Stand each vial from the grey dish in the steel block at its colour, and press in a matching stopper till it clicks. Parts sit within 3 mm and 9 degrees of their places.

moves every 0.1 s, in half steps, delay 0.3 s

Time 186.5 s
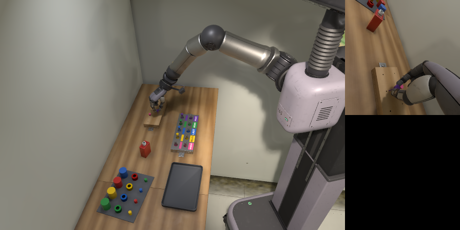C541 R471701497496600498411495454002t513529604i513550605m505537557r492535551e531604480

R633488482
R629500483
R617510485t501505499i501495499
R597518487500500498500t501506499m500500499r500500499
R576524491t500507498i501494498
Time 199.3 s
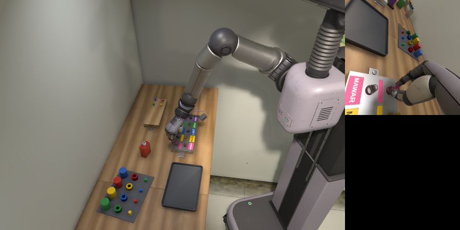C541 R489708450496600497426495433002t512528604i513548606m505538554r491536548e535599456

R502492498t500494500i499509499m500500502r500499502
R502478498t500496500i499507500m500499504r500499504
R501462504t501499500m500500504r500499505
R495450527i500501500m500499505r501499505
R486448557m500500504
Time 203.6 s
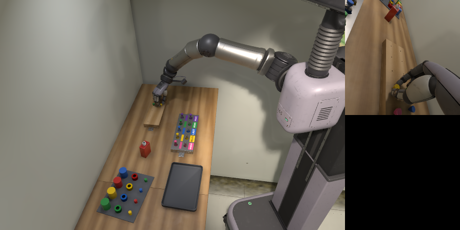C541 R472710517497600497426495433002t513529605i513551606m505536562r492534556e529621495

Rt500509497i501492497
Ri501492498m500500497r500500498
Rt501508498r500500498
Rm500500497r500500498
hold
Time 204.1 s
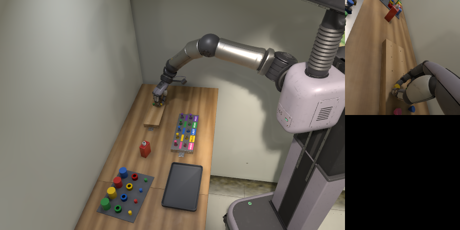C541 R472710517497600497426495433000t513530604i513550605m505536560r492534553e529621495

Rm500500497r500500498
R502496498
R502488498
R502476498
R502462498m500501499r500501499
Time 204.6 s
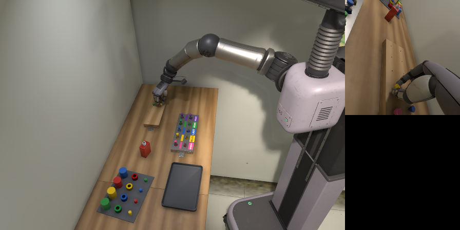C541 R472710517497600497426495433000t513531604i513550605m505537556r492534550e529621495

R503454495
R512448478
R526448455e513430471
R541454424e519414456
R555464401e525410445
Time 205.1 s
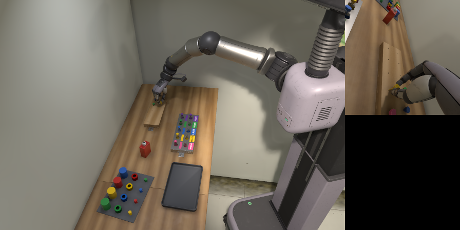C541 R472704517496600497426495433001t513531604i513550605m506538554r492535549e530616493

R565474385e528416438
R568482378e530424438
R569488376500500498500e532434439
R569494376e533442443
R569500376
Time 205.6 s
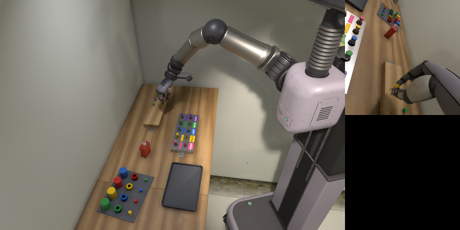C541 R480696500496600497426495433001t513531604i513550605m506538554r492535549e534599482

R570504378
R565508383
R560512394
R551518412
R540522430
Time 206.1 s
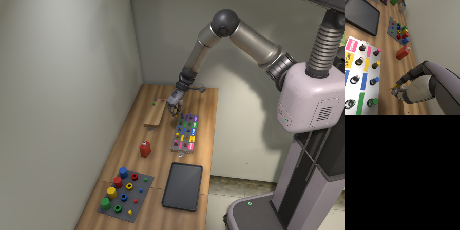C541 R494696475497600497425495434001t513531604i513550605m506538554r492535549e540589471

R527518457
R514510477
hold
hold
hold
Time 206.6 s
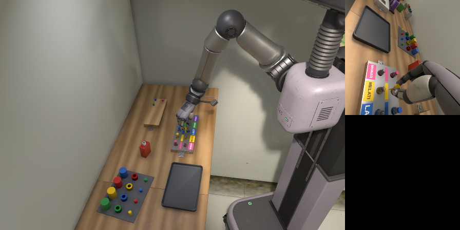C541 R502700460497600497425496434001t513531604i513550605m506538554r492535549e541588464

R502508500502500500500
R502516500504500499500
R502524500
R500526498504500499500
R502526498
R500524498
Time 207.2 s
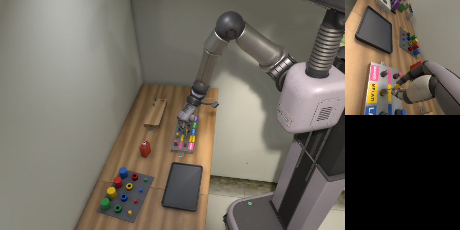C541 R503701460497600498426497433001t513531604i513550605m506538554r492535549e540590463

R502520500
R502516500
hold
hold
hold
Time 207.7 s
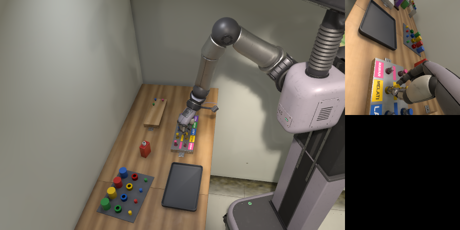C541 R502707460498600499425498433001t513531604i513550605m506538554r492535549e537594462

hold
R500500498
R500504498
R500506498
R502506498
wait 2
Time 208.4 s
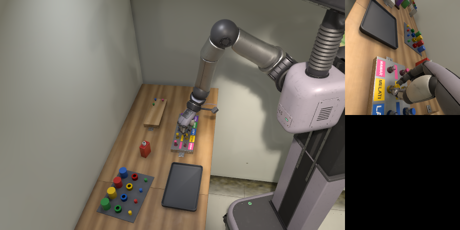C541 R502708460498600499426498433001t513531604i513550605m506538554r492535549e536595462

R502502500
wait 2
Rt501504499i501495499
R502500500t500499500i500499500
Rt500498500i500501500
Rt500497500i500503500
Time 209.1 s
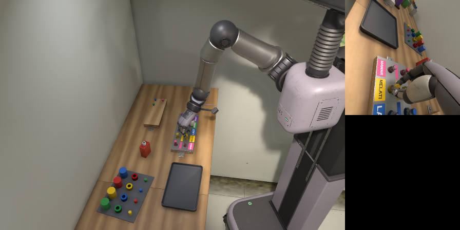C541 R502708460497600499425497433000t513531604i513550605m506538554r492535549e536595462

R502498498t500496500i499504500
R502492498t500494500i499506500m500500502r500500502
R502478498i499504500m500499503r500499504
R498466502500502500500r500499505
R487454519500504500500m500498504r500499504
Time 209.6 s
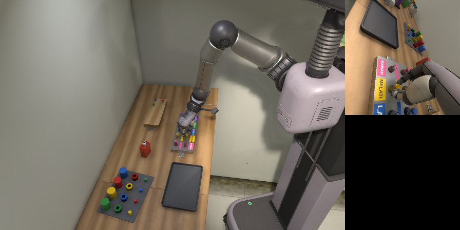C541 R502708460498600499425498433006t513527604i513553606m506538554r492535549e536595462

R472452539500506500500m500499504r500500503
R453458565500510500500m500499503r500500502
R438466586500512500500m500500502
R428476600500512500500m500500502e489512553
R424482607500512500500
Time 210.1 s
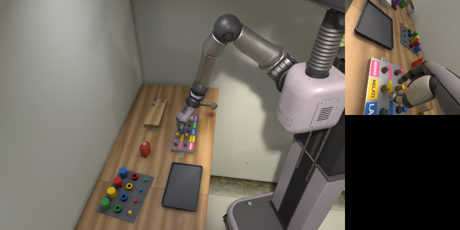C541 R500701463498600499424498435011t513523604i512557606m506536559r492534554e540589467

R422486609500512502500m500501501
R422490609500514502500m500501501
R422494609500514502500
R424498609500514500500
R424500609500514500500
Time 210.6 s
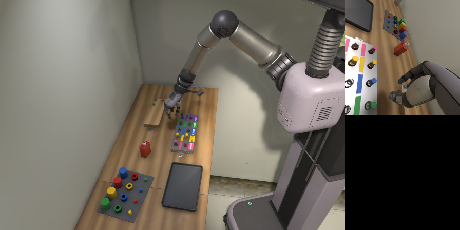C541 R485697484498600499419497442011t513523604i512557606m506536561r492534555e537594477

R424504607500512502500
R429508602500512502500
R435514593500512502500
R448522574500510502500
R463526553500508502500
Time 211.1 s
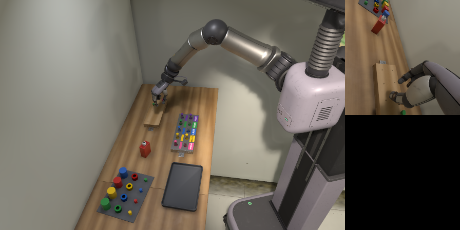C541 R469697507497600498414497449011t513523604i512557606m506536562r492534555e530607486

R479522532
hold
hold
hold
hold
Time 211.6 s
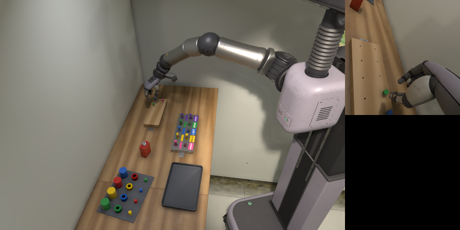C541 R460702520497600498411497455011t513523604i512557606m506536562r492534555e528620492

R507514495t500501500i500497499
R511530492i500498499
R513540492i500498500
R509538494
R506526497
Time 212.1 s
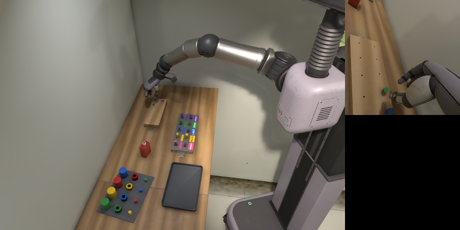C541 R461704520497600498411496455010t513523604i513555605m506536562r492534555e528621492

hold
hold
hold
hold
Rt500504500i501494500
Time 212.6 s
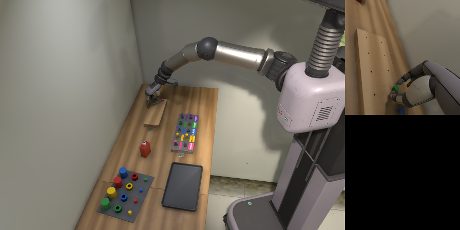C541 R461710519497600498411496455009t513524604i512555606m506536562r492534555e528624493

hold
Rt500504500i501493500
Rt500504500i501493500
Rt500501500i500496500
Rt500504499i501494498
Rt500507497i501492496m500500497r500500498
Rt501507498i501495497
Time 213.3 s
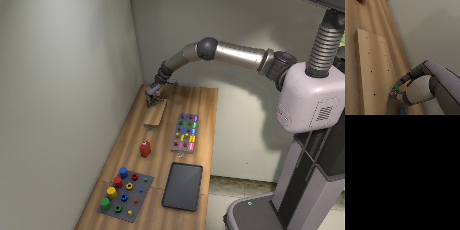C541 R461709519497600498411496455003t513527605i513549607m506536562r492534555e528624493

Rt500505499i500497498r500500497
Rm500500498
Rt500503499m500500498r500500498
Rr500501498
hold
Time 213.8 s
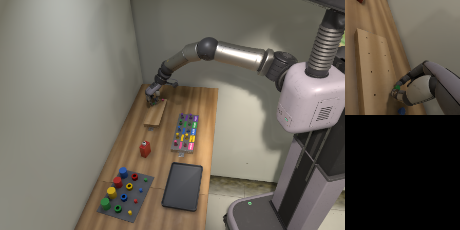C541 R462710519497600498411496455002t513528604i513548606m506536559r492534553e528624493

hold
R502488500
R502476498
R502462498
R505452495
R521444482e512438488
R543444466
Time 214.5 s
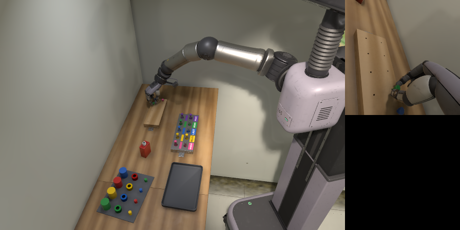C541 R461708519497600498411496455002t513527604i513548606m506536557r492535550e528622492

R573450440
R596462422
R610474409
R615484406t501505499i501495498
R617492406t501506499i501494498m500500499
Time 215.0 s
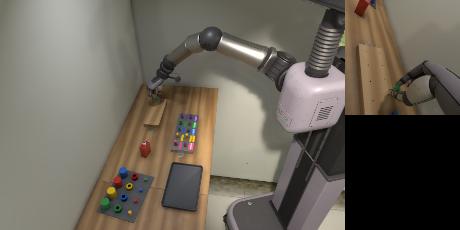C541 R468698513496600498411496455002t513527604i513548606m506536557r492535550e532605487

R617500406i501493498r500500499
R613508407t501507498m500500498
R607514414r500501498
R589520427m500501498
R569522445
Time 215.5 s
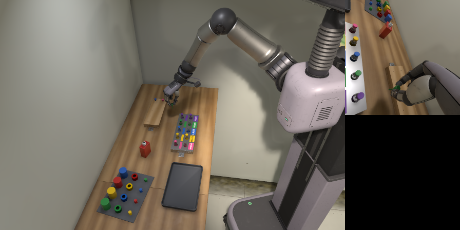C541 R491696495496600499411496455002t513528604i513547606m506537557r492535550e541589480

R543518466
Rt501505499i501494498
Rt501503499i501495498m500500501r500500501
R504500497r500499501
Rt500504499m500499502r500499502
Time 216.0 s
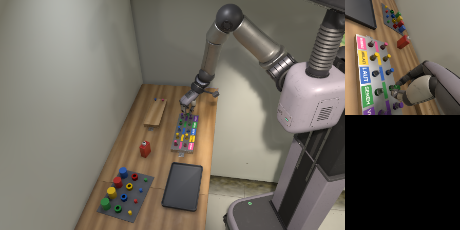C541 R506699482496600499411496455002t513528604i513547606m506538555r492536548e542587475

Ri500496499
hold
hold
R501500496
hold
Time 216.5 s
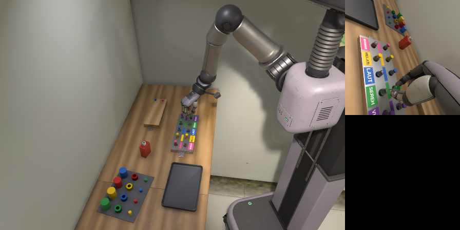C541 R506700482497600498411496455002t513527604i513547606m506537557r492535550e542587475

hold
hold
hold
R499508496504500499500
R499516494508500501500
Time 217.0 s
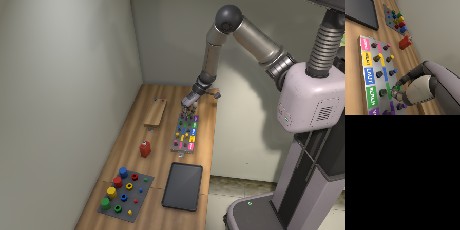C541 R506700482497600498411496455002t513528604i513548606m506537557r492535550e541588475

R499524492514500501500
R499526494514500501500
R501528496512500500500
R502526498
R502522500
R502516500
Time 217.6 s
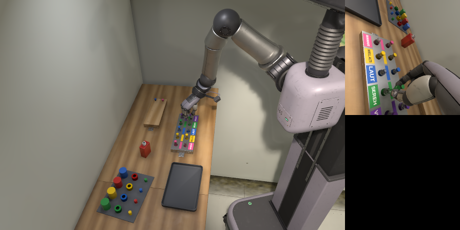C541 R506704481496600505411499455002t513528604i513548606m506537557r492535550e538591470

hold
hold
hold
hold
R502502498
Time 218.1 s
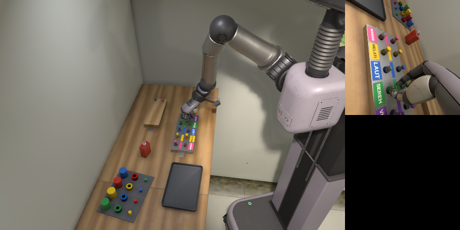C541 R506708481497600507411500455002t513528604i513548606m506537557r492535550e536594469

R502504498
R500506498
R500506498
hold
hold
hold
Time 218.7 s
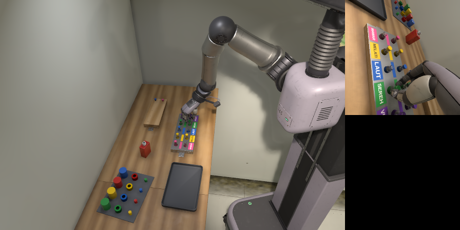C541 R506708481497600507411500455002t513528604i513547606m506537557r492535550e535595469

R502500498t501504499i501497499
Rt500501500i500499500
R502498498t500499500i500501500
Rt500498500i500502500
Rt500496500i499503500
R502492500t500495500i499505500
R502478500t500495500i499508500m500500502r500499502
R498462502500498500500t500499500m500500504r500499504
R483450521498494500500i500504500m499500504
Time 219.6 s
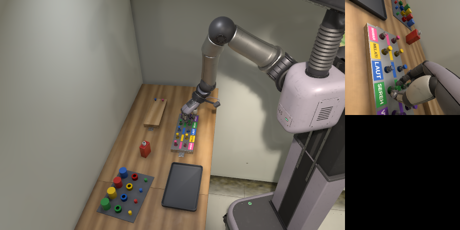C541 R506709481497600507411500455006t512525604i513550606m506537557r492535550e536595469

R467446544496490501500m499499503r500500503
R446450575494486501500m500500502
R432458597494484499500
R422468611496484499500
R419474616496484499500
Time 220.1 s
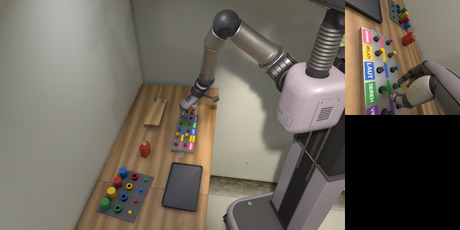C541 R503701485496600506413499451011t512523604i513556606m505536561r492534555e541588476

R419484616496482499500
R419490616496482499500
R425502613496482499500
R429510604496484501500
R442522583496488501500
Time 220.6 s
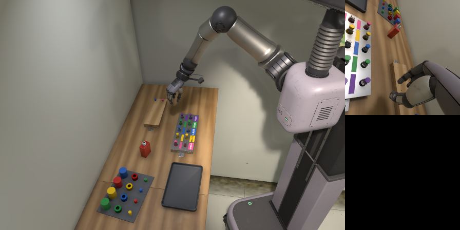C541 R487695507496600501419497442011t512523604i513556606m506536562r492534555e537597489

R458528560498490500500
R476524535
R489512516
hold
R500498500500500502500
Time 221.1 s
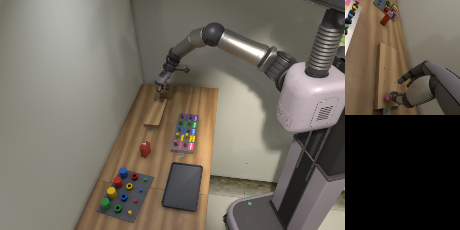C541 R475698525497600497425496434011t512523604i513556606m506536562r492534555e533613499

hold
hold
R502512498t500501500i500498499
R502526498
R502538498i500499500
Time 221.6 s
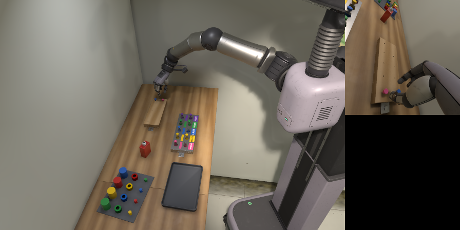C541 R473700527497600497426496433011t512523604i513556606m506536562r492534555e532617501

R500542498
R502538498
R502530498
hold
hold
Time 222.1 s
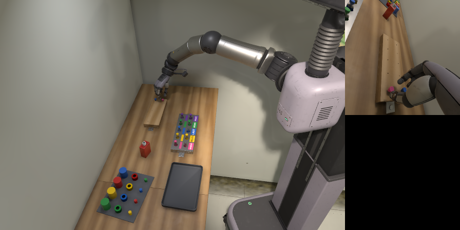C541 R473707527497600497426496433009t512524604i513555606m506536562r492534555e531623501

hold
hold
Rt500504500i500495500
Ri500494500
Rt500504500i500494500
Rt500504500i501494500
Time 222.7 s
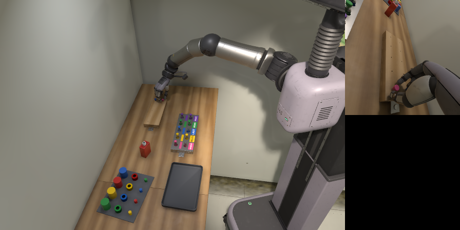C541 R473709527497600497426496433009t512524604i513555606m506536562r492534555e531624502

Rt500504500i501494500
Rt500501500i500496499
R502500498t501506498i501493497m500500499r500500499
Rt501507497i501492496m500500497r500500497
Rt501510497i502491497
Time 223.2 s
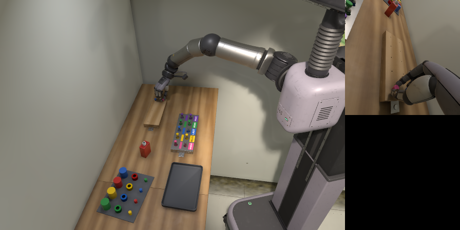C541 R473709527497600497426496433002t513528605i513549607m506536562r492534555e531624502

R502498500m500500497
Rm500500497r500500498
Rt501508498r500500498
hold
Rm500500497r500500498
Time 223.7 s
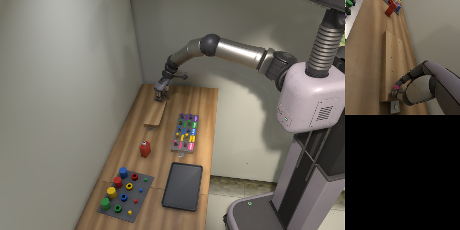C541 R473710527497600497426496433001t513529604i514548606m506537558r492534552e531624502

hold
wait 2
Rm500501499r500501499
hold
hold
R502488500
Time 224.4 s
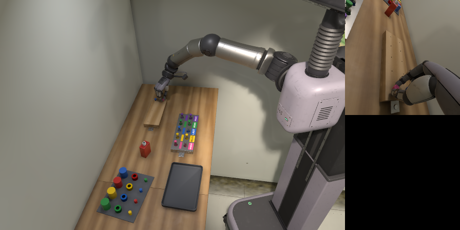C541 R473710527497600497426496433002t513528604i514548606m506538554r492535548e531625502

R502476500
R502462500
R505452495
R510444478
R517440456
R527444426e512410455
R535450400t502509498r500501500e516404444
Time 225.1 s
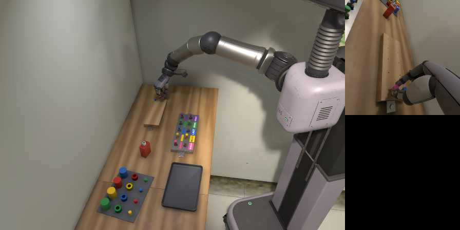C541 R473704527497600497426496433002t513528604i514548606m506538554r492535548e532619500

R542460385e521406437
R545466376e525414433
R549476374e527426434
R548482372e529434436
R548490372
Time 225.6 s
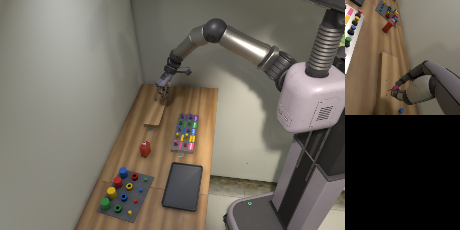C541 R479694511496600497426495433002t513528605i514548606m506538554r492536548e535600489

R548494372
R548502372
R548506372
R547514374
R547518376
